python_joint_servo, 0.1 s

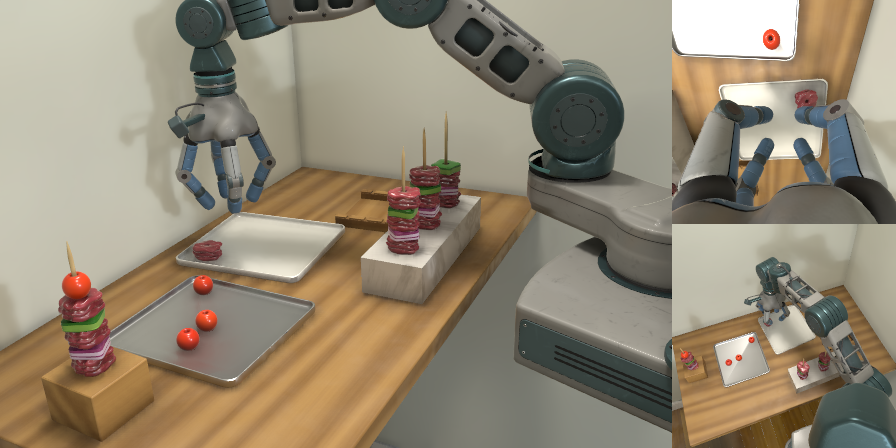R joints 14 -49 45 60 -1 77 61, 625 242 109, -1 0 -100, 91 -42 -1, 47, tips 0 -33 157, 33 0 157, 0 33 158, -34 0 158. Torso joints 511. Base. Camera -252 828 507, 68 -62 -40, -69 -72 -5
arm.servo_j([0.249, -0.854, 0.780, 1.039, -0.020, 1.336, 1.061])
arm.gripper.move(0.047)
arm.move_thumb(0.000, -0.033, 0.157)
arm.move_index(0.033, 0.000, 0.157)
arm.move_middle(0.000, 0.033, 0.158)
arm.move_ring(-0.034, 0.000, 0.158)
torso.move(0.511)
base.move(0.000, 0.000, 0.000)

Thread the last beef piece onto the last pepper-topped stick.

arm.servo_j([0.128, -0.718, 0.926, 0.891, -0.006, 1.327, 1.030])
arm.move_middle(0.000, 0.033, 0.157)
base.move(0.000, 0.000, -0.001)
